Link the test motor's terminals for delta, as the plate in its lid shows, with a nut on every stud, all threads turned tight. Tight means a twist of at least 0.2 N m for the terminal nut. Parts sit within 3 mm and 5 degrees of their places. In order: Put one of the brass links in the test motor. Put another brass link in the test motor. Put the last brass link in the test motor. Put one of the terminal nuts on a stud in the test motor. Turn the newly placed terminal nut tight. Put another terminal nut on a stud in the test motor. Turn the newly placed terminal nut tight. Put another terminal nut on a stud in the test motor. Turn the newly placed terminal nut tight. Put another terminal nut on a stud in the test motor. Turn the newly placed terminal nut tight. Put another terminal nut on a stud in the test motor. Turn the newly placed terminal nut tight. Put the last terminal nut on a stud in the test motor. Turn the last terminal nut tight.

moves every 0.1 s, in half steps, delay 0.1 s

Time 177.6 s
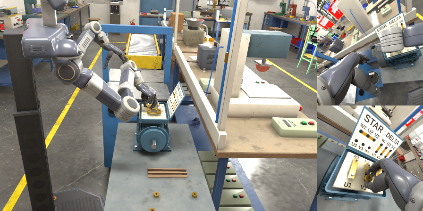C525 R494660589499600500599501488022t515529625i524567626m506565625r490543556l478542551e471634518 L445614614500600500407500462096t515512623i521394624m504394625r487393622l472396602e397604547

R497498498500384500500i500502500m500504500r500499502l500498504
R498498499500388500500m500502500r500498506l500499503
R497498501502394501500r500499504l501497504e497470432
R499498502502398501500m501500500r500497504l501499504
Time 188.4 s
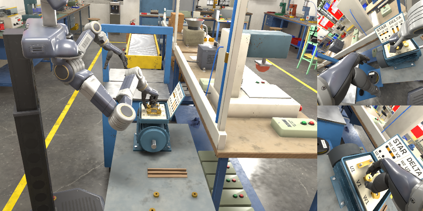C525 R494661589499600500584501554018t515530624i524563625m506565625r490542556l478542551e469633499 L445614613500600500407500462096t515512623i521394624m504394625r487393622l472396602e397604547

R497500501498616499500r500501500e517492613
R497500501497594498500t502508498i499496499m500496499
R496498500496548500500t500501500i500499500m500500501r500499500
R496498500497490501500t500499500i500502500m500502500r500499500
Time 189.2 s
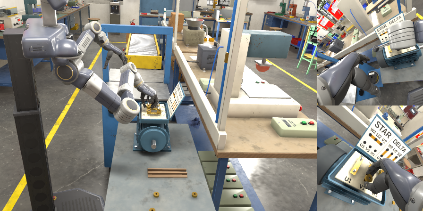C525 R494661589499600500599501515025t515527624i524566625m506568625r490542556l478542551e471633510 L445614613500600500407500462096t515512623i521394624m504394625r487393622l472396602e397604547

R498498499500390500500t500499500r500498503l500499501
R499498502500396500500t500499500r500499506l501498505e499466440
R500498500500400500500m500501500r500499505l500499504
R500498500500402500500t500499500l501499506
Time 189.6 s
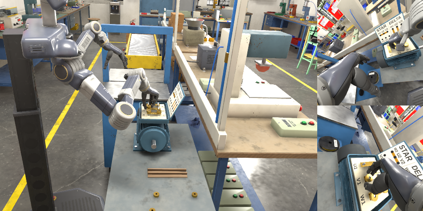C525 R494661589499600499556501583029t515525624i524569625m506569625r490540559l478541553e470628492 L445614613500600500407500462096t515512623i521394624m504394625r487393622l472396602e397604547

R500498500502404501500r500500502
R499498502502406501500r500500502l501499503
R499498502502404501500r500500502
R499500502500394500500m501500500r500500502l500500501
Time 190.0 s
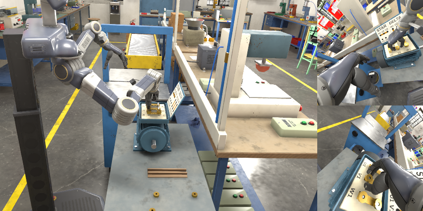C525 R494661589500600499487501599030t515524624i524569625m506569625r490540563l479539558e474622493 L445614613500600500407500462096t515512623i521394624m504394625r487393622l472396602e397604547

R499500502500384500500t500505500i500495500m501496500r500500503l500500501e540462593
R498498503500382500500r500500502
R498496503500392500500i500495500m500496500
R496496503502436501500m500499500
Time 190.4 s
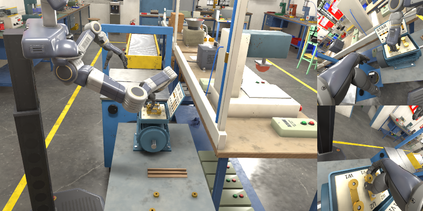C525 R495661589500600499418501557023t515528624i524566626m507567625r490540566l479539560e481615512 L445614613500600500407500462096t515512623i521394624m504394625r487393622l472396602e397604547

R496498500500478500500t501511497i499494498m499496498r500500498l500500498
Rt502521493i498491497m499492497r500500497
Rt502523492i498491497m499491497l501500497
R497498501500512500500t502523492i499490497m500491497r500500497e500498488
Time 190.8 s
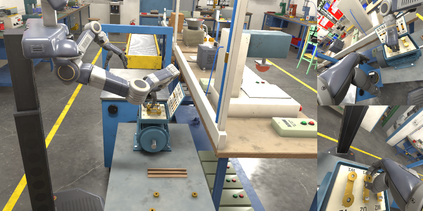C525 R495661589500600500405500530019t515529624i524563625m506564624r490540564l478539558e482612520 L445614613500600500407500462096t515512623i521394624m504394625r487393622l472396602e397604547

R497500501499556497500i499490497r500500497l501501497
R496500500499598497500t502518494i499492497m500493497e480538404
R497500498500616500500t502513496i498494498m500495498r500500497l500500498
R496500500502616501500l500500498e464534404
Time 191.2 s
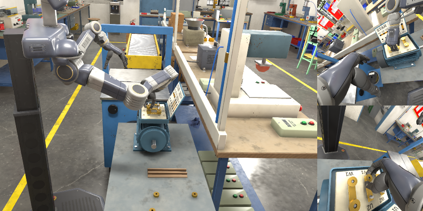C525 R495661589501600499423501564017t514531624i524563625m506563624r490540561l479540555e480616509 L445614613500600500407500462096t515512623i521394624m504394625r487393622l472396602e397604547

R497498501500610500500t504514496m500494498r500501497l500500498
R497500501500602500500t504516495i499492498m500493497l500501498
R497500501501598498500t504517495m500492497r500501498l500501498e472528464
R496498500500594500500r500501498
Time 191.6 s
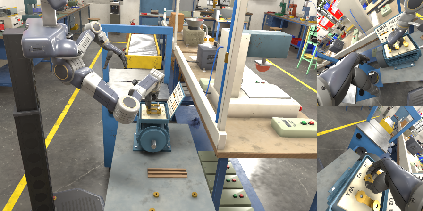C525 R495661589499600499495501600018t514531624i524563625m506564624r490541558l479540553e473622492 L445614613500600500407500462096t515512623i521394624m504394625r487393622l472396602e397604547

R495498502500592500500i498492498l500501499
R496500503498594499500t504515495r499501499
R496500503498598499500t503513496i498492498m500493498r499502499
R496500503497606501500i498493498m500494498
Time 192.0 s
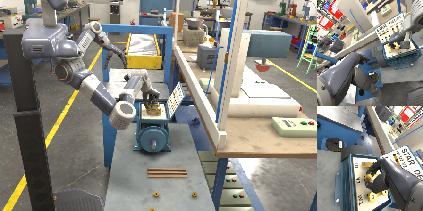C525 R494661589499600500561500579018t514531624i524563625m506564624r490542556l478542551e470628492 L445614613500600500407500462096t515512623i521394624m504394625r487393622l472396602e397604547

R497500501497614501500t503512497r500501500e513518599
R499500502498618499500t503511497
R499500502498618499500t503510497i499494498m500495498e506506620
R496500500497584501500t501505499i500498500m500498500
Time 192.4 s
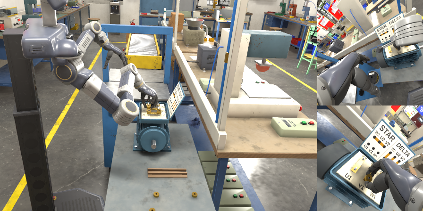C525 R494661589499600501600501509018t514530624i524563625m506564624r490543556l478542551e472633511 L445614613500600500407500462096t515512623i521394624m504394625r487393622l472396602e397604547

R496498500496534500500t500501499i500501500m500501500
R497500501497474501500t500499500i500502500m500502500
R498500499497420501500t500498500i500503500m500503500e503494421
R497500498498390499500t500497500i500504500m500504500
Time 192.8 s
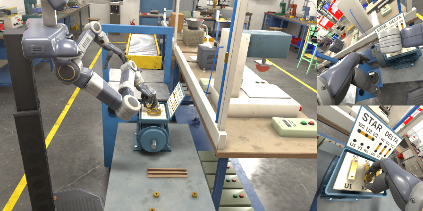C525 R494661590499600501598501481021t514529624i524565625m506566625r490543556l478542551e472633520 L445614614500600500407500462096t515512623i521394624m504394625r487393622l472396602e397604547

R497498496500382500500m500502500e491484385
R497500498500386500500t500498500i500502500
R498498499500394500500t500498500i500502500r500499502l501498502
R499498502502400501500m501500500r500498506l501498505e501466445
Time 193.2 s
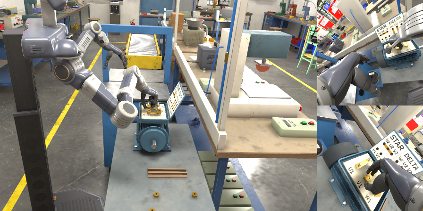C525 R494661589499600499580501560027t514526624i524568625m506569625r490543556l478542551e470630497 L445614613500600500407500462096t515512623i521394624m504394625r487393622l472396602e397604547

R499498502502406501500t501499500m501501500r500499504l500499504
R500498500500408500500r500497504l500499503
R500498500500408500500r500498504l500500502
R499498502502406501500
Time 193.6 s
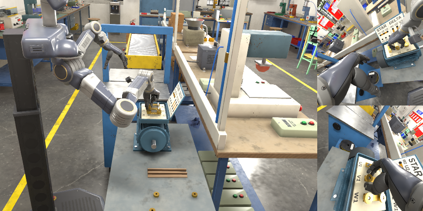C525 R494661589500600498520502598030t515525624i524570625m507569625r490541561l478540555e472623490 L445614613500600500407500462096t515512623i521394624m504394625r487393622l472396602e397604547

R499498502502402501500l501500502
R498498503500392500500r500501502
R496498503500384500500t500504500i500495500m500496500r500501502l501499502e537462594
R496498503500382500500l500500502
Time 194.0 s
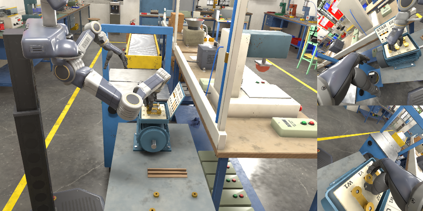C525 R495661589500600499448501585030t515525624i524570625m507570625r490539565l479539558e478619501 L445614613500600500407500462096t515512623i521394624m504394625r487393622l472396602e397604547

R499498502500396500500i500495500m500496500
R496498503502440501500t500499500i499499500m500501500
Rt500506499i499497499m500498499r500500499l500500499
Rt501515496i499493498m499494498r500500497l500500497
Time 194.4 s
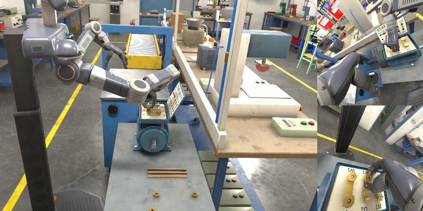C525 R495661589500600500405500532023t515527624i524565626m507566625r490540566l479539560e482612520 L445614614500600500407500462096t515512623i521394624m504394625r487393622l472396602e397604547

Rt502523492i499489496m499490496l501500497
R498500499498514499500r500500497e501498487
R497500501498560499500t503522493i498489497m500491497r500500497l501501498
R496498500499600497500t503521493l501501498e481534402
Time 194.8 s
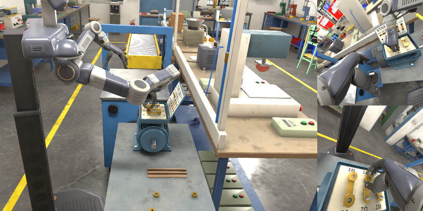C525 R495661589500600499408501540017t514531623i524563625m506563624r490540563l479539557e482614515 L445614613500600500407500462096t515512623i521394624m504394625r487393622l472396602e397604547

R496498500501616498500r500500497l500500498
R496500500500616500500t503519494r500500497l500500498e465534407
R497500501500606500500t503517495i498491497m500493497l500500498
R497500501500598500500t504515496m500493498r500501497l500501498
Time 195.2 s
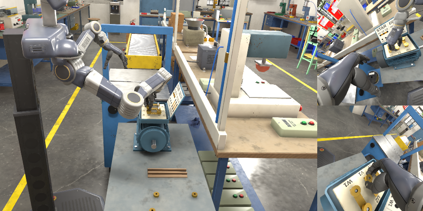C525 R495661589500600499460501592017t514531624i524563625m506564624r490540560l479540554e477620498 L445614613500600500407500462096t515512623i521394624m504394625r487393622l472396602e397604547

R497500501500594500500t503513496i498492498m500494498l500501498e474524465
R496500500500592500500t503512496i498493498m500495498
R496500500500592500500t503511497r499501499l500501499
R497500501500596500500i499493498m500495498
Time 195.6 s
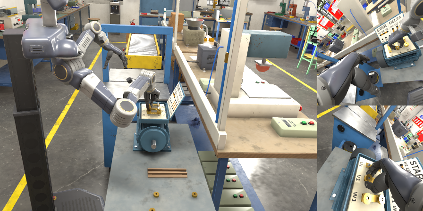C525 R494661589500600499530501595018t515530624i524564625m506564624r490541557l478541552e471624490 L445614613500600500407500462096t515512623i521394624m504394625r487393622l472396602e397604547

R497500501498600499500t502512497i499492498r500501499
R496500503497606501500r500502499
R496500503497614501500e515518600
R497500501497618501500
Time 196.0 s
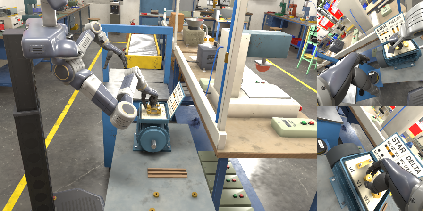C525 R494661589499600501587501550018t515530624i524564625m506564624r490542556l478542551e471631500 L445614613500600500407500462096t515512623i521394624m504394625r487393622l472396602e397604547

R497500501498618499500t502510497i499493498e505508619
R496500500498584499500t501505499i499497499m500498499
Rt501500500i500501500m500501500
R496500500497478501500t501499500i500502500m500502500
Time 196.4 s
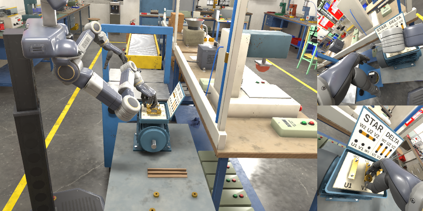C525 R494661589500600502596500472019t514530624i524564625m506564624r490543556l478542551e472633522 L445614614500600500407500462096t515512623i521394624m504394625r487393622l472396602e397604547

R497500498497430501500t501497500i500503500m500503500e505492434
R497500498497402501500t500496500i500504500m500503500
R497498498499396502500e495486399
R497498501500396500500i500503500r500498502l500499502
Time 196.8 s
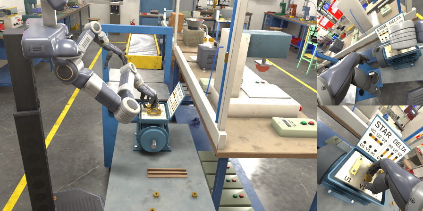C525 R494661589499600500599501516025t515527624i524567625m506567624r490543556l478542551e472632510 L445614613500600500407500462096t515512623i521394624m504394625r487393622l472396602e397604547

R497500501500396500500m500501500r500497504l501498503e491474417
R497500501500398500500t500499500r500498507l501498506
R500498500502404501500
R502498501502408501500m501501501r500499503
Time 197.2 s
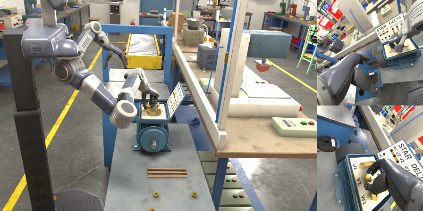C525 R494661589499600499559502580029t515525624i524570625m506569625r490540560l479540554e471627492 L445614613500600500407500462096t515512623i521394624m504394625r487393622l472396602e397604547

R502498501502410501500r500500502l500500502
R499498502502408501500r500500502l500500502
R499498502500404500500r500500502
R497498501500398500500t501504500i500495500m500495500r500500502
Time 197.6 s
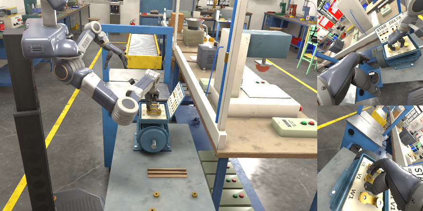C525 R495661589499600499495501600030t514524624i524570625m507570626r490540564l479539558e473622492 L445614613500600500407500462096t515512623i521394624m504394625r487393622l472396602e397604547

R496498503500396500500t501509500e535470577
R496498503502404501500t500504500i500494500m500494500
R497496501503442499500t500504500i499494500m500500499
Rt499501500i499499500m500498500
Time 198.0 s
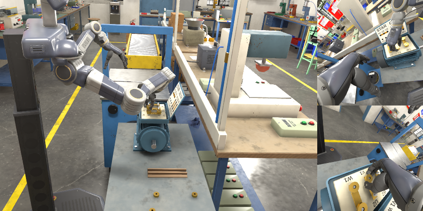C525 R495661589500600499428501570021t516529625i524565626m507566626r490540566l479539559e480616507 L445614613500600500407500462096t515512623i521394624m504394625r487393622l472396602e397604547

R497498501t500511497i499496498m499495498r500500499l500500499
Rt501518494i499493497m499491497r500500497l501500497
R497500501498510499500t501516495
R497500501498544499500t500516495r500500497e489510462
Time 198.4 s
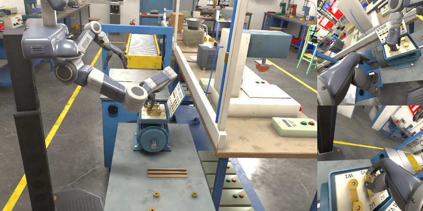C525 R495661589500600500423500563018t516530624i524563625m506564625r490540565l479539558e481616509 L445614613500600500407500462096t515512623i521394624m504394625r487393622l472396602e397604547

R497500501500578500500r500500497l500500498
R497498501500594500500l500500498e472522427
R497498501500596500500r500500497l500500498
R499500502500594500500r500500497l501501498
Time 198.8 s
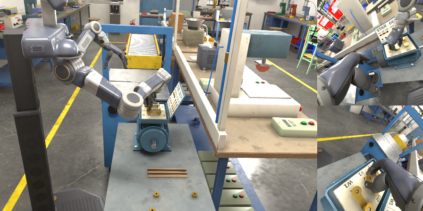C525 R494661589500600499462501592018t515530624i524563625m506564625r490540561l479540555e476619497 L445614613500600500407500462096t515512623i521394624m504394625r487393622l472396602e397604547

R499500502500592500500t502519494i499492498m500489496l500501498e473530471
R499498502500582500500t504520493r500501498l500501498
R499498502500572500500t504521493i498492498m499488495r500501498l500501498
R500498500500566500500i498492497
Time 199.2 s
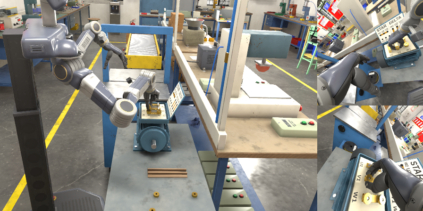C525 R494661589499600499527501596017t514531624i524562625m507565625r490540558l479541553e471625490 L445614613500600500407500462096t515512623i521394624m504394625r487393622l472396602e397604547

R500498500500564500500t504522492i498491497m499487495r500501499l500501499
R500498500498564499500
R500498500498562499500r499501499
R500498500498540499500
